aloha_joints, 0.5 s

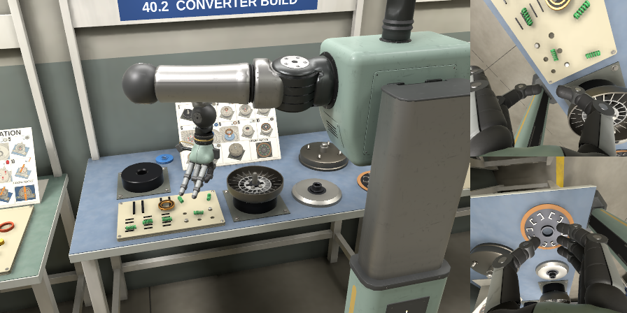R joints 99 70 -121 119 -64 -1 -44, 400 -329 123, -3 14 -99, -100 -1 3, 27, tips 0 -23 145, 23 22 146, 0 21 146, -23 22 146. L joints 101 79 -122 122 -78 -9 -85, 339 427 125, -10 8 -99, 80 -59 -12, 21, tips 0 21 128, 23 -101 131, 0 -18 130, -23 -103 129. Torso joints 847. Base. Camera -803 555 827, 87 -18 -47, -21 -98 -2
[1.760, 1.382, -2.126, 2.127, -1.360, -0.158, -1.477, 0.17, 0.000, 0.021, 0.128, 0.023, -0.101, 0.131, 0.000, -0.018, 0.130, -0.023, -0.103, 0.129, 1.731, 1.223, -2.107, 2.078, -1.117, -0.019, -0.766, 0.21, 0.000, -0.023, 0.145, 0.023, 0.022, 0.146, 0.000, 0.021, 0.146, -0.023, 0.022, 0.146, 0.847, 0.000, 0.000, 0.000]

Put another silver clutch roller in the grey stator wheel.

[1.621, 1.430, -2.171, 1.919, -1.190, -0.205, -1.713, 0.17, 0.000, 0.021, 0.129, 0.023, -0.103, 0.129, 0.000, -0.018, 0.130, -0.023, -0.103, 0.129, 1.730, 1.222, -2.107, 2.077, -1.117, -0.018, -0.767, 0.21, 0.000, -0.023, 0.145, 0.023, 0.022, 0.146, 0.000, 0.021, 0.146, -0.023, 0.022, 0.146, 0.847, 0.000, 0.000, 0.000]
